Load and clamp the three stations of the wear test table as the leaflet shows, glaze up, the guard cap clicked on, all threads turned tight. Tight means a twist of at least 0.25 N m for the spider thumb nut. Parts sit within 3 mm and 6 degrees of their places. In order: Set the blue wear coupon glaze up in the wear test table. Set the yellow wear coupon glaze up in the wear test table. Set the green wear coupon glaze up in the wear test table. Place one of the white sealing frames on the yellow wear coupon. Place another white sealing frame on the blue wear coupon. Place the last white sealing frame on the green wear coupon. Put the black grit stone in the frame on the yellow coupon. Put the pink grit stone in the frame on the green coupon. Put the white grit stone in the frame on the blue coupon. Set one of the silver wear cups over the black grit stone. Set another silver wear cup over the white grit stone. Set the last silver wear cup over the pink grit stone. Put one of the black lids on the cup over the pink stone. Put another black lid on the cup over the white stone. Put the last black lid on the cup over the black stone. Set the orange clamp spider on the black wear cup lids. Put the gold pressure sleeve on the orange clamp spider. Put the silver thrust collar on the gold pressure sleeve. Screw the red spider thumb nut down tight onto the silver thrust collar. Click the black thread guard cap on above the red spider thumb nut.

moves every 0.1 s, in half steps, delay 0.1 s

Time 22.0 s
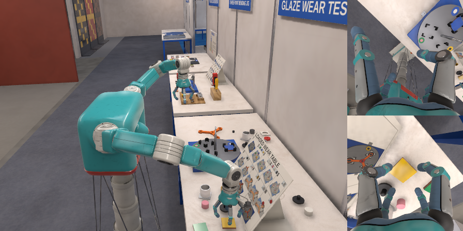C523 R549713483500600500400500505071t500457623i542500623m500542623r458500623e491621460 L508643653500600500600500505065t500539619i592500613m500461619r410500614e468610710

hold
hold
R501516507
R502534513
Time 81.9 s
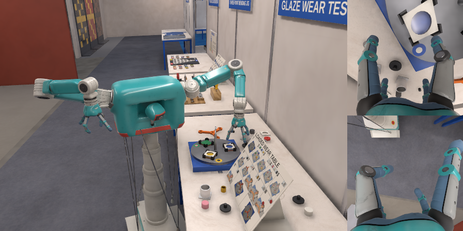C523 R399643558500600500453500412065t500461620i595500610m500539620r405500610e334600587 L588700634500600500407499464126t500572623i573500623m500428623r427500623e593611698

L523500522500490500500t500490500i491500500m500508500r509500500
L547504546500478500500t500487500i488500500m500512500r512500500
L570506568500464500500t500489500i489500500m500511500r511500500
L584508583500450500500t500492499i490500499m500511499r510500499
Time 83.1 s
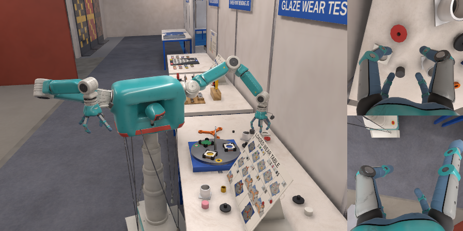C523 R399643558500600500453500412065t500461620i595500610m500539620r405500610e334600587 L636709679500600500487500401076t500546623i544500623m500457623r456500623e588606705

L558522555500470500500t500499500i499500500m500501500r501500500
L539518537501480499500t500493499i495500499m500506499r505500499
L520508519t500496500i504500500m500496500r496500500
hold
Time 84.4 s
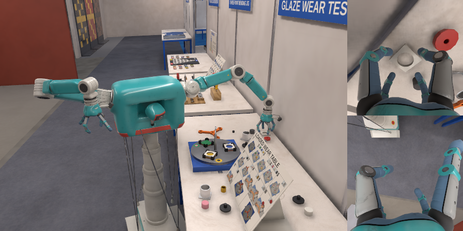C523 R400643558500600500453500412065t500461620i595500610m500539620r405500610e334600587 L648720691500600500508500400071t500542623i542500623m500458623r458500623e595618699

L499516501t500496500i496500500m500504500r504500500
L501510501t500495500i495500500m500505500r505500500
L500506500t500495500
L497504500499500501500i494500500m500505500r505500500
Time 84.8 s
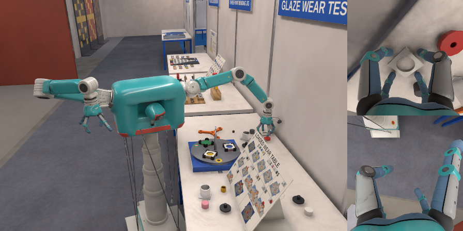C523 R399643558500600500453500412065t500461620i595500610m500539620r405500610e334600587 L648724691501600500508500400066t500540623i540500623m500460623r460500623e596621698

Lt500491498i487500498m500512498r512500498
Lt500487497i480500496m500518496r518500496
Lt500497501i498500501m500502501r502500501
Lt500499500i499500500m500502500r502500500
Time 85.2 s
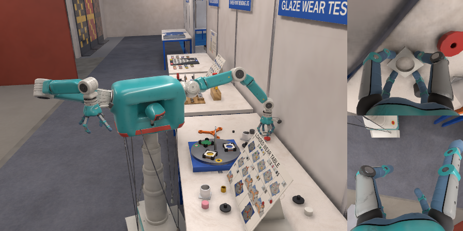C523 R399643558500600500453500412065t500461620i595500610m500539620r405500610e334600587 L649724691501600500508500400052t500533622i533500622m500468622r468500622e596621698

Lt500494499i492500499m500509498r509500498
Lt500489497i485500496m500516495r516500495
Lt500489497i484500496m500516495r516500495
Li484500495
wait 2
L492476497i485500496
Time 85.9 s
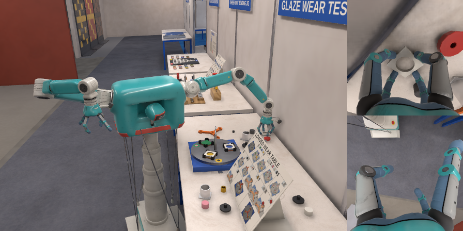C523 R399643558500600500453500412065t500461620i595500610m500539620r405500610e334600587 L648724691501600500508499400051t500533623i533500622m500468622r468500622e596621698

L482448486
L463430466
L437428446
L424432431e463444539
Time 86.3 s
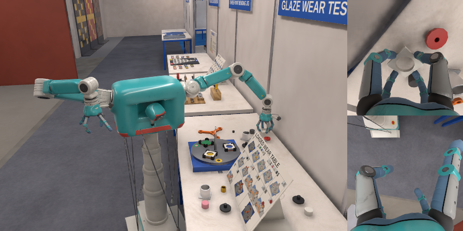C523 R400643558500600500453500412065t500461620i595500610m500539620r405500610e334600587 L644715687500600500508500400051t500533623i533500622m500468622r468500622e592613702

L419442425501500499500e467458535
L423454430
L429464437
L444474451
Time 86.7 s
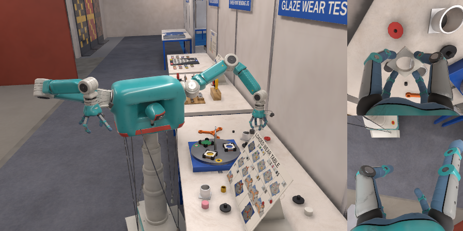C523 R399643558500600500453500412065t500461620i595500610m500539620r405500610e334600587 L627703671501600500508500400051t500533623i533500622m500468622r468500622e585603708

L461482466
L481490482
L495496494
hold
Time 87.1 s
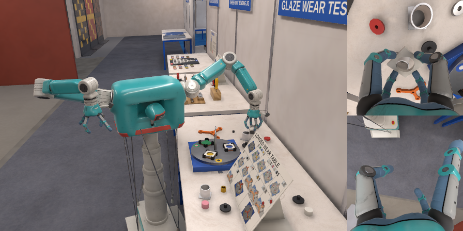C523 R399643558500600500453500412065t500461620i595500610m500539620r405500610e334600587 L618699663500600500509500400051t500533623i533500622m500468622r468500622e584600709

hold
hold
L499498501 B500500506
B500500516
B499500529
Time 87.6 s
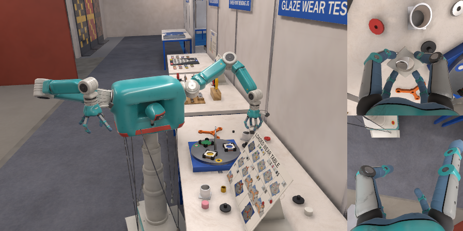C523 R400643557500600500454500411065t500461620i595500610m500539620r405500610e334600587 L618699663500600500509500400051t500533623i533500622m500468622r468500622e584601709

L500498506 B499501540
R501498502 B499502549
L501498502 B498502559
R502498499 B498503568
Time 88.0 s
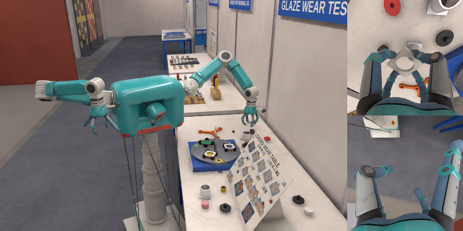C523 R410643553500600500463500407065t500461620i595500610m500539620r405500610e342600575 L616699681500600500519500402051t500533623i533500622m500468622r468500622e577601723

B498505573
B498507576
B498508581
R501498502 L499498503 B499510583
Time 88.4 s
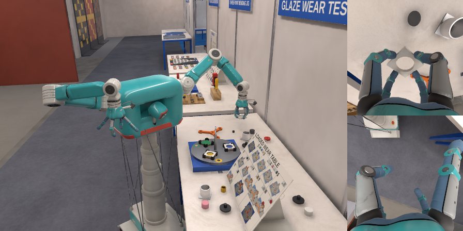C523 R432643547500600500482500402065t500461620i595500610m500539620r405500610e360600555 L608699714500600500538500408051t500533623i533500622m500468622r468500622e561600747

B499512581
B499514576
B500515574
B501516567
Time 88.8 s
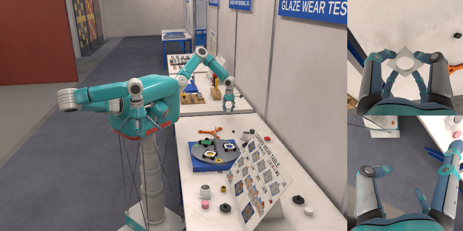C523 R457643545500600500505500400065t500461620i595500610m500539620r405500610e386600537 L590699748500600500558500419051t500533623i533500622m500468622r468500622e538600770

L502498498 B500518555
B499519543
B499520534
R498498500 L500496500 B499522526
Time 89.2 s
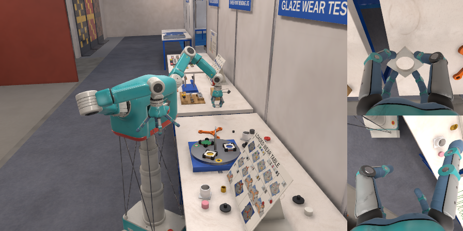C523 R478643547500600500522500403065t500461620i595500610m500539620r405500610e409600526 L574699770500600500571500430051t500533623i533500622m500468622r468500622e518600782

B499522514
R498498498 L502498498
hold
hold
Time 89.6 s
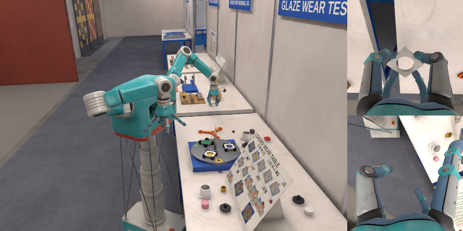C523 R484643548500600500527500404065t500461620i595500610m500539620r405500610e416600524 L569699775500600500575500434051t500533623i533500622m500468622r468500622e512601785

R498498502
hold
hold
hold
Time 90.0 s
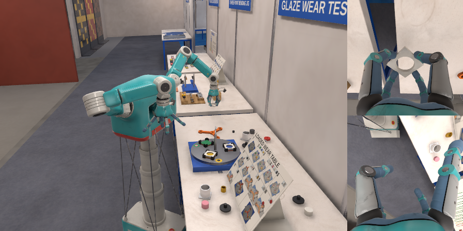C523 R483643548500600500527500404065t500461620i595500610m500539620r405500610e416600524 L569699775500600500575500434051t500533623i533500622m500468622r468500622e512601785

L499494472 B500500500
L499492440500502500500
L500492410500504500500
L494490392500506500500
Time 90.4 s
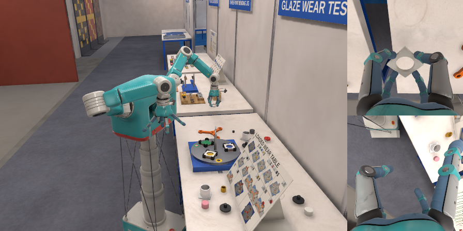C523 R484643548500600500527500404065t500461620i595500610m500539620r405500610e416600524 L569699769500600500574500433051t500533623i533500622m500468622r468500622e514601784

L490490386500506500500
L491492380500506498500
R502498500 L491494378500506498500
L489494378500506500500
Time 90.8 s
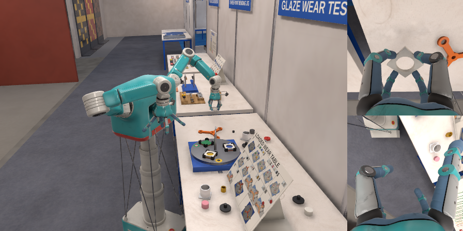C523 R483643548500600500527500404065t500461620i595500610m500539620r405500610e416600524 L567697744500600500571500430051t500533623i533500622m500468622r468500622e520605784

L485494378498508500500
L483496378498508500500
L481498378500508500500e587564452
L481498378500508500500e589562436
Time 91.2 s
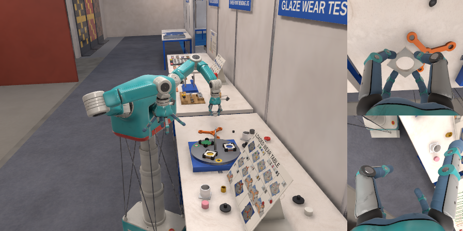C523 R483643548500600500527500404065t500461620i595500610m500539620r405500610e416600524 L564696717500600500567500426051t500533623i533500622m500468622r468500622e536617779

L479498380500508500500e586560422
L475500379498508500500e580560406
L473502379498508500500e573552392
L471504379500508500500
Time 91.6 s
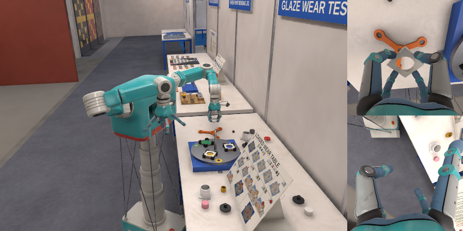C523 R483643548500600500527500404065t500461620i595500610m500539620r405500610e416600524 L559697691500600500562500422051t500533623i533500622m500468622r468500622e554631762

R498498500 L469504381500508498500
L465504381498506498500
L461508383498506500500
L457510389500506500500
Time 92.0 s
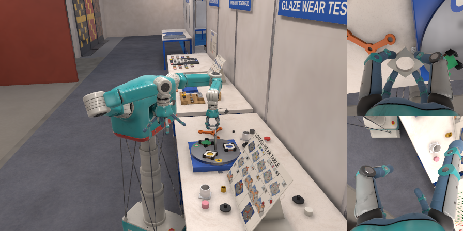C523 R484643548500600500527500404065t500461620i595500610m500539620r405500610e416601524 L552698664500600500558500419051t500533623i533500622m500468622r468500622e566640735

L456512401500506500500
L460512417498504500500
L467510439
L475506459498502500500
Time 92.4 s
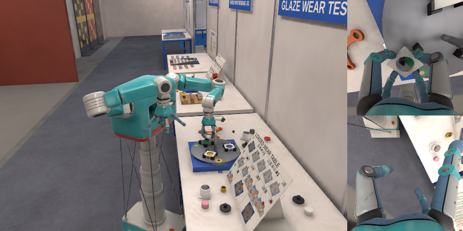C523 R483643548500600500527500404065t500461620i595500610m500539620r405500610e416601524 L544701642500600500555500416051t500533623i533500622m500468622r468500622e567646711

L484502480
hold
hold
hold
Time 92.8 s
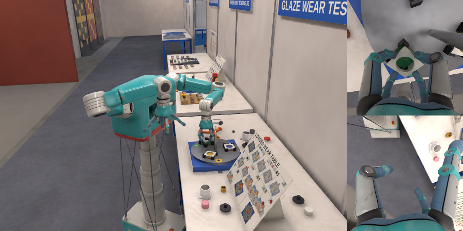C523 R483643548500600500527500404065t500461620i595500610m500539620r405500610e416601524 L540703636500600500554500416051t500533623i533500622m500468622r468500622e566647705

hold
L500504504
L500510508
L498510506
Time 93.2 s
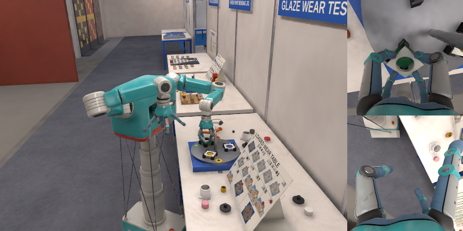C523 R483643548500600500527500404065t500461620i595500610m500539620r405500610e416601524 L540703637500600500554500416051t500533623i533500622m500468622r468500622e566648705

L498508502
L498512500
L498516502
L498514502
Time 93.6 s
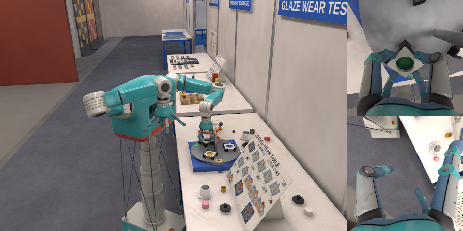C523 R483643548500600500527500404065t500461620i595500610m500539620r405500610e416601524 L540706637500600500554500416051t500533623i533500622m500468622r468500622e566649706

L500508500
L500504500
hold
hold
